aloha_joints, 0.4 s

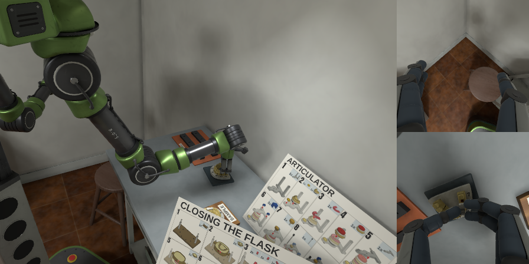R joints 37 19 84 -142 87 -65, 546 -483 59, 1 1 -100, -85 -53 -1, 5, tips 0 -12 129, 12 10 130, -12 10 130. L joints 30 10 90 45 -81 58, 611 415 53, 57 20 -80, 21 -97 -9, 126, tips 0 75 145, 12 -74 147, -12 -74 147. Torso joints 699. Base. Camera -331 -768 849, 75 36 -56, 48 -87 9
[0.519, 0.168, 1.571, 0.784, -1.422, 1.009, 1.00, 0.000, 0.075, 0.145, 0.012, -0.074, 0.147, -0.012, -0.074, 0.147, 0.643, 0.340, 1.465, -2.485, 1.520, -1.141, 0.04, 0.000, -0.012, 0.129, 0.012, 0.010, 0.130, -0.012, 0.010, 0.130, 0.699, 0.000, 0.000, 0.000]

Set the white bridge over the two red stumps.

[0.518, 0.168, 1.571, 0.784, -1.422, 1.009, 1.00, 0.000, 0.075, 0.145, 0.012, -0.074, 0.147, -0.012, -0.074, 0.147, 0.642, 0.340, 1.445, -2.485, 1.503, -1.152, 0.00, 0.000, -0.010, 0.128, 0.012, 0.008, 0.129, -0.012, 0.007, 0.129, 0.699, 0.000, 0.000, 0.000]
